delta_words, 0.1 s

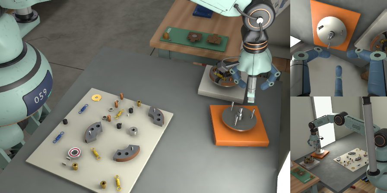R 306 604 691, 17 99 -3, 32 -3 95, 46, tips 0 -31 133, 27 16 132, -27 16 133. Base. Camera 717, 0 67 74, 100 0 0

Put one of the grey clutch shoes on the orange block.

R right 1 down 13 tipaway 0t500499501i500500500m500500500
